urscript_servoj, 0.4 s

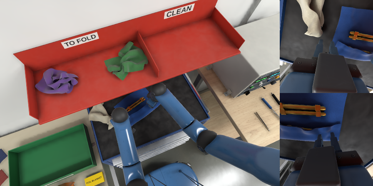R joints -19 26 76 0 -96 -11, 583 -41 41, 10 4 -99, 50 -87 1, 28. L joints -7 13 96 -5 -98 22, 549 180 47, 19 6 -98, 29 -96 0, 24. Torso joints 841. Base. Camera 238 157 991, 42 -14 -90, -37 -93 -2
servoj([-0.3314, 0.4464, 1.3325, 0.0077, -1.6720, -0.1935]) # right
rq_move(180) # right
servoj([-0.1147, 0.2197, 1.6782, -0.0841, -1.7092, 0.3884]) # left
rq_move(191) # left
set_torso([0.841])
set_base([0.000, 0.000, 0.0000])

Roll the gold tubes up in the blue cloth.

servoj([-0.3487, 0.4893, 1.2730, -0.0075, -1.6521, -0.4421]) # right
rq_move(147) # right
